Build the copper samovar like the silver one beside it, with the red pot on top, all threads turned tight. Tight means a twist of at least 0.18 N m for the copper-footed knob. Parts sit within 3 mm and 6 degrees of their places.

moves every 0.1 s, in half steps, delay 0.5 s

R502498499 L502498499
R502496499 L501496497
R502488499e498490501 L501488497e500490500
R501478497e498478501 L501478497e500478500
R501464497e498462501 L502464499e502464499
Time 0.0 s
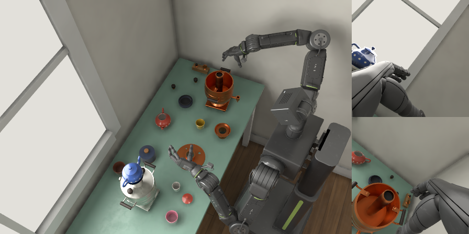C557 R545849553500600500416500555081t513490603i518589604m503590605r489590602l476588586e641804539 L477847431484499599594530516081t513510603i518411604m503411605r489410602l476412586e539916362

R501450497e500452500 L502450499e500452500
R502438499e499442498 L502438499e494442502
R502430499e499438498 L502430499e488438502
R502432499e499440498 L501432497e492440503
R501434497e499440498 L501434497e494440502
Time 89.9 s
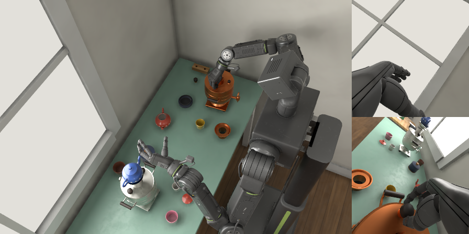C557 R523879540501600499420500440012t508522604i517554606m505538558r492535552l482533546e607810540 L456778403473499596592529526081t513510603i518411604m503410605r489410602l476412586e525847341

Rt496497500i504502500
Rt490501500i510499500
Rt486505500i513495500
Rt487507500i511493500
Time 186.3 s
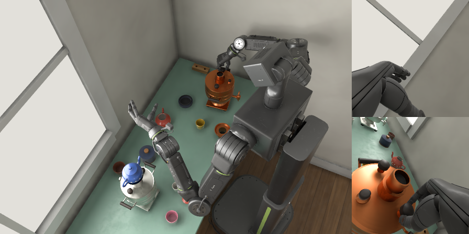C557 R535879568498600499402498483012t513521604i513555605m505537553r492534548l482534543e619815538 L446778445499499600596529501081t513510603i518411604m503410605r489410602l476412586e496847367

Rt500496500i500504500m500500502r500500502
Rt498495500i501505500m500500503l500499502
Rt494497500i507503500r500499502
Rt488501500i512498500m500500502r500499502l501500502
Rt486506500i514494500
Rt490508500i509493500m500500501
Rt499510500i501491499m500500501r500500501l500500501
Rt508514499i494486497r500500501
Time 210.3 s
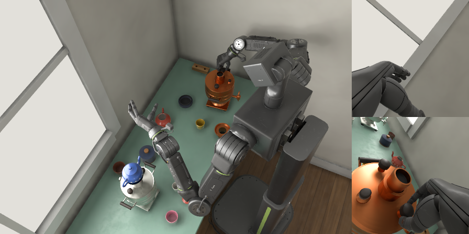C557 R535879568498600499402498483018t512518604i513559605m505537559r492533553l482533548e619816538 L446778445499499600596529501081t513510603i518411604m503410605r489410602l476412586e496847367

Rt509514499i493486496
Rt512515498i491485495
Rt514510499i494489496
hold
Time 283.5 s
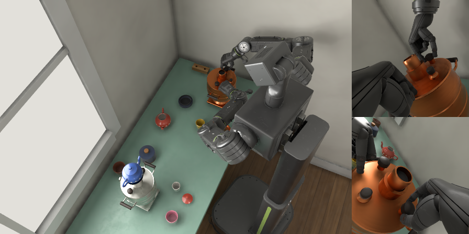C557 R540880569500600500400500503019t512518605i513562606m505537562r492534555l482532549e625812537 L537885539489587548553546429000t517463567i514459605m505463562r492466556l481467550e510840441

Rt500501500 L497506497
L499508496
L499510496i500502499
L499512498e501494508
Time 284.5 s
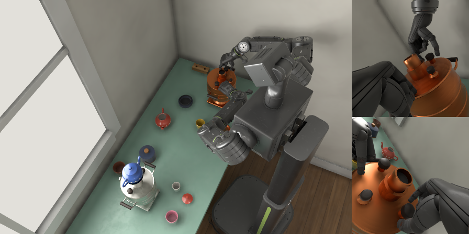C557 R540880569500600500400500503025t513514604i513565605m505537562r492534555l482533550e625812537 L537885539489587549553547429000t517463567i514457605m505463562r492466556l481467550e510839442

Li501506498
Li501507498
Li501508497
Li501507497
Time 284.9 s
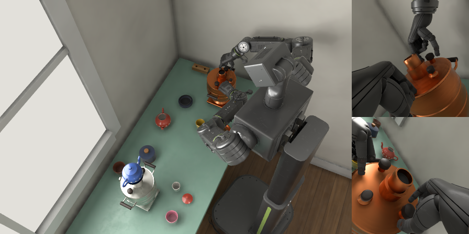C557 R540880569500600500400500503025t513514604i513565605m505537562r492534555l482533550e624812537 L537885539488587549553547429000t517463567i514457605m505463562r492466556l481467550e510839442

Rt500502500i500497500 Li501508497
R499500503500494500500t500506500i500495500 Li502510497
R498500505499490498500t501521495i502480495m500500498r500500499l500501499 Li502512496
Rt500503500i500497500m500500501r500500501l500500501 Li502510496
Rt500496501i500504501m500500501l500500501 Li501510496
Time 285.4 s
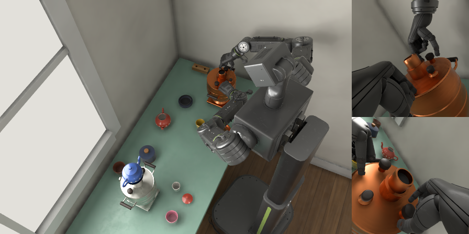C557 R540880569500600500400500503025t513514604i513565605m505537562r492534555l482533550e624812537 L537885539489586549553547429000t517463567i514457606m505463562r492466556l481467550e510839442

Rt499494501m500500501r500500501l500500501
Li501509496
Rt499499500
Li502510496
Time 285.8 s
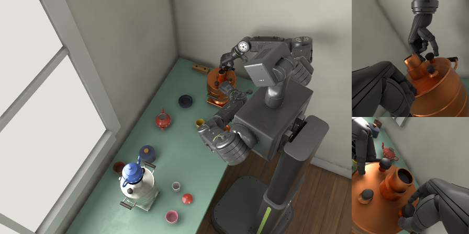C557 R540880570500600500400500500012t513522604i513556604m505537561r492534555l482533549e623813537 L537885539488586549553547429000t517463567i514458605m505463562r492466556l481467550e510839442

hold
Li502512496
Rt500504500i499496500
Rt500506500i499494500
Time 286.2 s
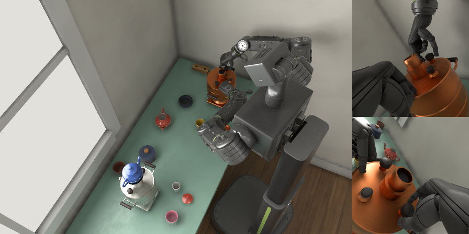C557 R540880570500600500400500499020t513516605i513562606m505537562r492534556l482533550e623813537 L537885539488586549553547429000t517463567i514456605m505463562r492466556l481467550e510839442

Rt500506500i500494500 Li502513495
Rt500505500i500493500
Rt500501499i500497499
Rt502519494i503480493m500500499r500500498l500500499 Li502512495
Rt504536484i507466482m500500497l500500498
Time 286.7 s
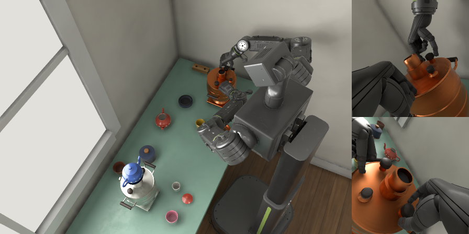C557 R540880570500600500400500499016t512519605i512559606m505537562r492534556l482533550e623813537 L537885539488586549553547429000t517463567i514458605m505463562r492466556l481467550e510839442

Rt507545473i510458471r500500497l501500498 Li502513495
Rm500500497l501500498 Li503514494
Rt507544473i510458471m500500497r500500498l501500498
Rt506543474r500500498 Li501514494
R497500499m500500497r500500498l500500498 Li503514494
R497502497
R497506499t506541475i511456470m500500497r500500498l500500498
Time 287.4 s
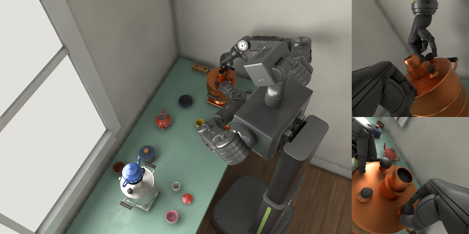C557 R540880570501600500400501499010t513523604i513555605m506537560r492534553l482533548e623813537 L536885539488586549553547429000t517463567i516458605m505463562r492466556l481467550e510839442

hold
R499508498500506500500
R499506498500516500500m500501498r500501498l500501499
R499506498500522500500
R499506498500526500500
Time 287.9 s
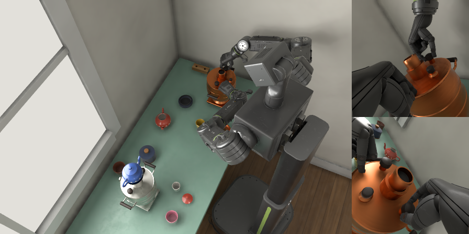C557 R540881570500600500400500499009t513525604i512557605m506537555r492534551l482533546e623813537 L537885540489586549553547429000t517463567i514459605m505463562r492466556l481467550e510839442

R500506500500526500500
R500506500502528499500i510456471r499501499l500501499
R500506500502528499500
R500506500500528500500
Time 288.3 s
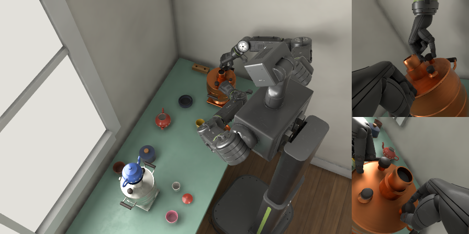C557 R540881570500600500400500505010t512525604i512557604m506538553r492535548l482534544e624813537 L537885539489586549553547429000t517463567i514459605m505463562r492466556l481467550e510839442

R501506502500528500500
R501506502500528500500
R501506502500528500500
R501506502500526500500t514540475r500501499 Li503514494
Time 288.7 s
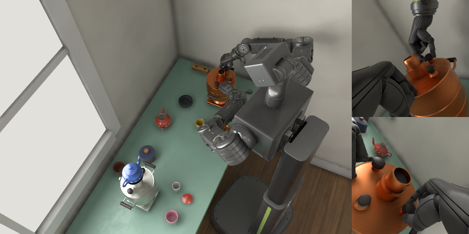C557 R540881570500600500402500519009t509526603i513557605m506538552r492535548l482535543e625812537 L537885539489586549553547429000t517463567i514459605m505463562r492466556l481467550e510839442

R501506504499520498500
hold
Li503514494
Rt517540475i508457472
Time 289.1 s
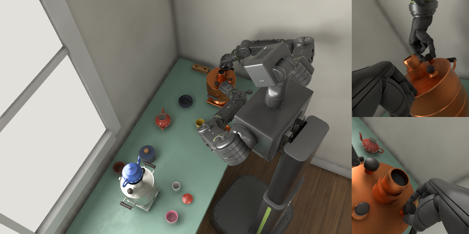C557 R539881570500600500406500533009t506526603i514557604m506538552r491536547l482535543e626812537 L537885539489586549553547429000t517463567i514459605m505463562r492466556l481467550e510838443

hold
Rt518541474
R500500500500500500500
hold
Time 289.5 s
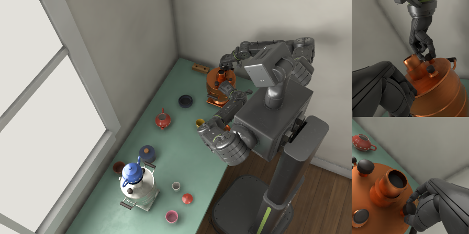C557 R539881570500600500408500540008t505526603i515556604m506538552r491536547l482535543e626813536 L537885539489586549553547429000t517463567i514460605m505463562r492466556l481467550e510838443

hold
Rt519541473i509457472
R499500498500500500500
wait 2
R507500502t495514491i508465476 Li503512494
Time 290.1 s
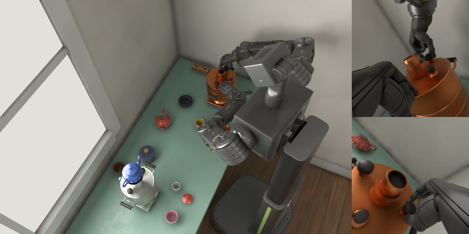C557 R539881570500600499408500540008t506526603i515556604m506538552r491536547l482535543e627813536 L537885540489587549553547429000t517463567i515460604m505463562r492466556l481467550e510838443

Rt492501503i502489494
Rt493502504i501491496 Li502510495
Rt494504502i501488492 Li502510495
Rt494505500i501484486
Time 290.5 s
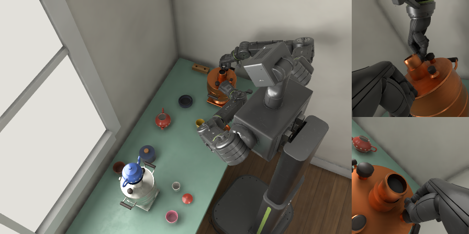C557 R539881570500600499408500539000t526558585i518528592m506538552r491536547l482535543e626813536 L536885540489587549553547429000t517464568i515463604m505463562r492466556l481467550e510839443

R500500500t494505498 Li502511495
Rt493505496i502482484
R499498498i502483485
Rt493503497
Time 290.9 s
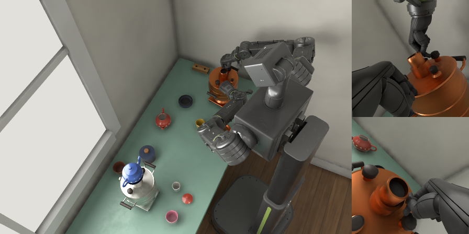C557 R539880569500600499408500540000t527558589i517530596m506538552r491536547l482535543e627813536 L537885539489586549553547429000t517463568i515460604m505463562r492466556l481467550e510839442

Rt494502498i501484486
R501502502502490499500t493496501i499492493m500500502r500499501l500500501
R503508503502476499500t491477511i496513506m500499505r500498503l500500503
R503508503502466499500t489457517i493533511m500499509r500499505l500499504
R503506503500460500500t490456517i492539511r500499507l501498506
R500504500500468500500t493463512i493529505r500499505
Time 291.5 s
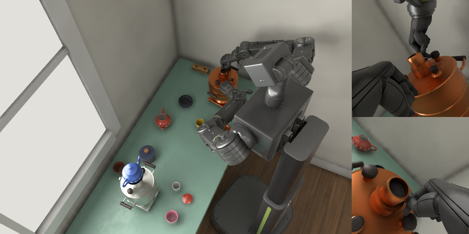C557 R539880569500600499408500540000t527559587i517530596m506538552r491536547l482535543e627813536 L537885539489586549553547429000t517463568i515461604m505463562r492466556l481467550e510839442

Rt493474505r500499504
Rt491484501m500500501 Li501510496
Rt490490500i498500499
Rt490497500
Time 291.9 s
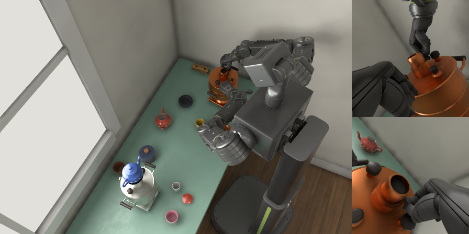C557 R539881570500600500403500526000t523534599i512556607m506537560r492535552l482534547e626812537 L537885539489586549553547429000t517463568i515461604m505463562r492466556l481467550e510839442

Rt491502500i499499499 Li500509496
Rt493505500i499498499
Rt495508500i500498500
Rt497510500
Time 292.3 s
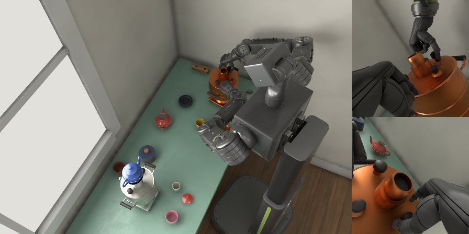C557 R540881570500600500402500518034t516506604i511568607m506537562r492534555l482533550e625812537 L537885539488587549553547429000t517463568i517461604m505463562r492466556l481467550e510839442

Rt498511500i500499500 Li499508496
Rt499512500
Rt500513500i501499500 Li498508497
Rt500513499
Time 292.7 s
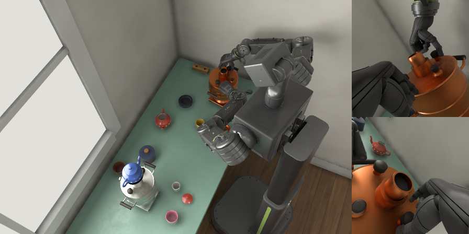C557 R540881570500600500402500518033t509506604i511566606m506537562r492534555l482533550e625812537 L537885539489587549553547429000t517463568i517461604m505463562r492466556l481467550e510839442

R501498502t501513499i501499499 Li501509496
R508494506t501513499
R513488506t501513499
R515482507t501512498
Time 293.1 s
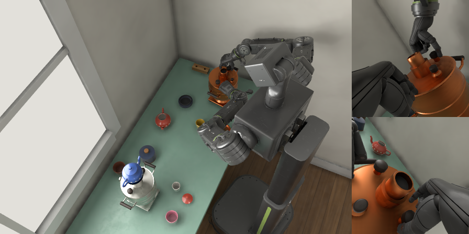C557 R540882570500600500402500518029t509509605i511566606m506537562r492534555l482533550e625812537 L537885539489586549553547429000t517463568i515460605m505463562r492466556l481467550e510839442

R512468504
R509454501
R504440499t500504499 L494510494
R502436499t501501500 L494504494e504506494
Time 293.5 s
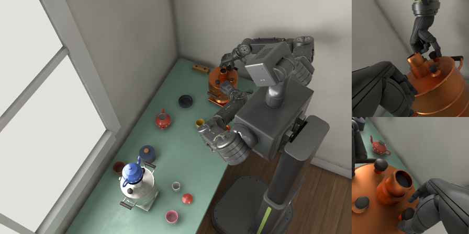C557 R542881571500600500402500518023t511515605i512564605m506537562r492534555l482533550e626811537 L537885540489586549553547429000t517463568i514460605m505463562r492466556l481467550e510839442

R501450497t501493501 L494496494e506510492
Rt501492501 L496488495i502509496e505510490
Rt500493501 L499472496
L501454497i500502499
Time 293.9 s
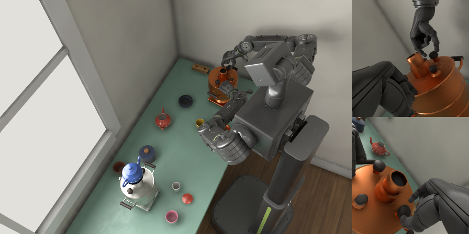C557 R543875572500600500402500518015t512523603i512565605m506537562r492534555l482533550e629808537 L537885540489586549553547429000t517463568i514460604m505463562r492466556l481467550e510839442

R501496496 L501444497i499496502
L501446496i499495503
L499460496
L499476496i499497501
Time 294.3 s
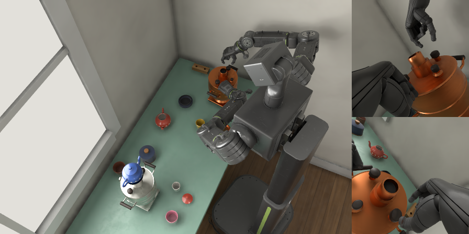C557 R543869572500600500402500518022t512517604i512565605m506537562r492534555l482533550e630805538 L536884539489587548553546429000t517463568i516468601m505463562r492466556l481467550e510840441

Li499496501
hold
hold
R495478487500498500500t500501500i500499500 L482504485i500499501
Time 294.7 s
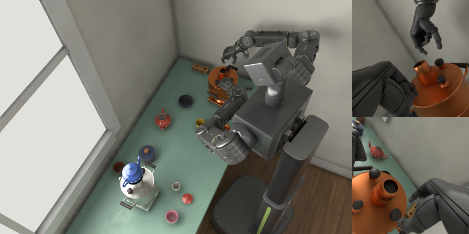C557 R543869572500600500402500518023t512515605i512565605m506537562r492534555l482533550e631805538 L536876539489587548553546429000t517464568i515463603m505463562r492466556l481467550e508839441

R490456472499496503500t501504499i501497500 L462512471501498497500i500499500
R485442444496486506500t501509499i501493500m500500498r500500498l500500499 L434520451501496497500i500499500e447512455
R484444415491476510500t500501500i500499500m499500500r500501500l500500501 L417524436502492495500i500498501e432514439
R486472393487466513500t500497500r500500501l500500501 L402528424502490493500i500500501e424512427
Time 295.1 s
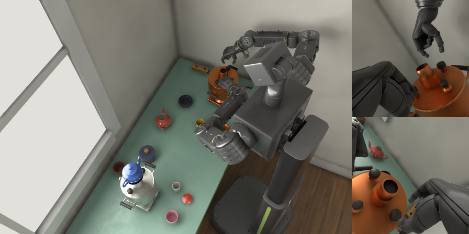C557 R543869572500600500402500518023t512515605i512565605m506537562r492534555l482533550e631805538 L536874539489587548553546429000t517464568i515462604m505463562r492466556l481467550e507839441

R491506381485462518500m500500501r500500501l500500501 L396528417503488490500e425510416
R498544378486462520500t500497500 L392528412502486489500i499500500e427508409
R502570377486464522500 L391526410502484487500e432504405
R505588380491470522500 L392524408503482484500e437500403
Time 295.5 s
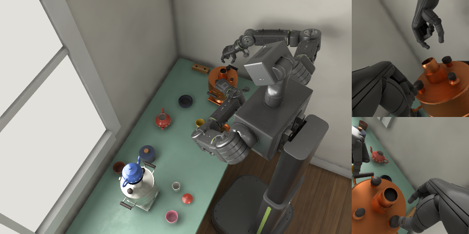C557 R541862565498600498401498512015t513521604i513560605m506537561r492534555l482533550e633802538 L528877534489587548555546430000t517463568i515461604m505463562r492466556l481467550e500841435

R507596384493476523500 L394520405503480484500e443496401
R509602389496484525500 L395518403505480484500e448490397
R510606393498490526500 L396514400505478484500e452486396
R512610394501496527500 L399510397505478484500e457480394
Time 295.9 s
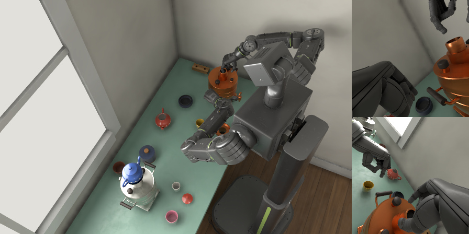C557 R540866547489599490401488492021t513516604i512563605m505537562r492534556l482533551e635802536 L512881520491587549562543435000t517463568i514460605m505463562r492466556l481467550e489842421

R511612397503500528500 L405506395504478482500e460474395
R511612397506504530500 L409500396505480484500e464468396
R512614401506506530500 L418496397506482485500e468462401
R515612402508508529500 L432492411505486490500
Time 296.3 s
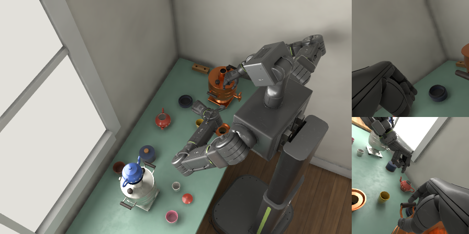C557 R541881529478596485405475482021t513516604i512563605m506537562r492534556l482533551e637810532 L495884506494587550573538443000t517463568i514460605m505463562r492466556l481467550e480841404

R516608406507506527500 L451492430
R515590419505504521500 L470494455501496496500
R510570435503502516500 L486496477499498498500
R505542458501500510500
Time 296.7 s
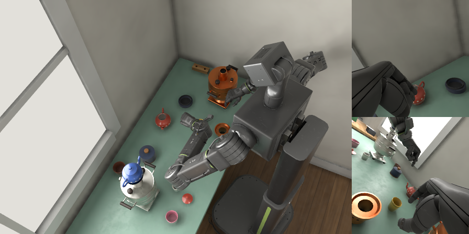C557 R541899513462592486410460482021t513516604i512563605m506537562r492534556l482533551e640829517 L481885490496586551582532452000t517463568i514460605m505463562r492466556l481467550e474837388

R501522478 L499500498
hold
hold
hold
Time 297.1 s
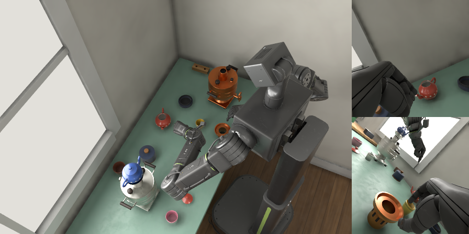C557 R543914500450586489416449483021t513516604i512563605m506537562r492534556l482533551e639844491 L475884481497585552585530456000t517463568i514460605m505463562r492466556l481467550e472833379

hold
hold
hold
R503500501 L503500501
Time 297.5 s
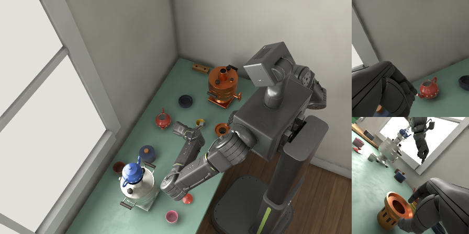C557 R543916498448585489417447483021t513516604i512563605m506537562r492534556l482533551e638846487 L474884481497585552585530456000t517463568i514460605m505463562r492466556l481467550e472832379

hold
hold
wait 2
R492512496
R483526493
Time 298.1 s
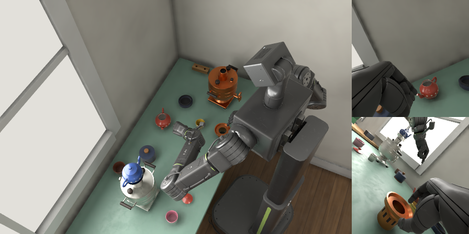C557 R543917498448585489417447482021t513516604i512563605m506537562r492534556l482533551e638846487 L474884481497585552585530456000t517463568i514460605m505463562r492466556l481467550e472833379

R474540492
R470546491e452528491
R472544493e453526493
R477536493e460520495
R485524494e473512495
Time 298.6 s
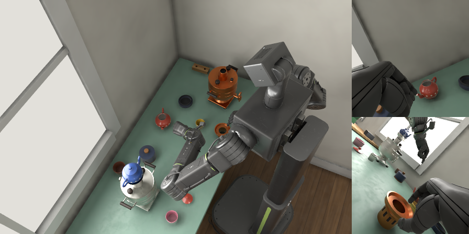C557 R542918498448585489417447482021t513516604i512563605m506537562r492534556l482533551e636847487 L475884481497585552585530456000t517463568i514460605m505463562r492466556l481467550e472833379

Re485506499
hold
hold
hold
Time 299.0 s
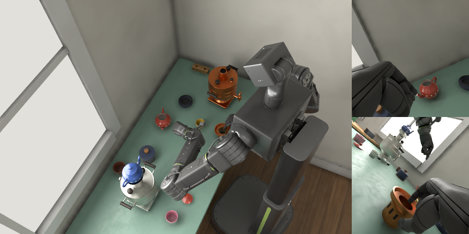C557 R538925497448585489417447482021t513516604i512563605m506537562r492534556l482533551e629852485 L474884481497585552585530456000t517463568i514460605m505463562r492466556l481467550e472833379

Rt500502500i500498500
R502500499t500505500i500496500
hold
Rt500504500i500496500
Rt500503500i500496500
Rt500503500i500496500
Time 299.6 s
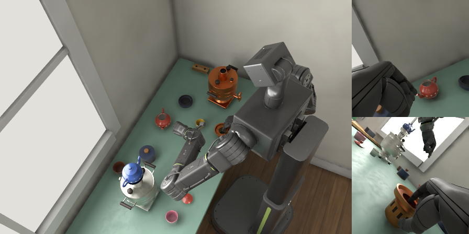C557 R537927497448585489417447482020t513517604i512562605m506537562r492534556l482533551e627852485 L474884481497585552585530456000t517463568i514460605m505463562r492466556l481467550e472833379

Rt500503500i500496500
Rt500503500i500496500
Rt500503500i501496500
Rt500503500i501496500
Rt500503500i501496500
Rt500503500i500496500
Rt500503500i500496500
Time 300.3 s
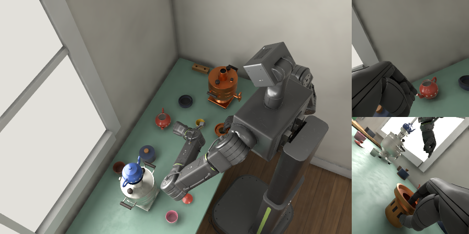C557 R537927497448585489417447482010t513524604i513554605m506537562r492534556l482533551e627852485 L474884481497585552585530456000t517463568i514460605m505463562r492466556l481467550e472833379

Rt500504500i500496500
Rt499499500i500496500
Rt499500500i500498500
Rt501512496i502488495m500500499r500500499l500500499
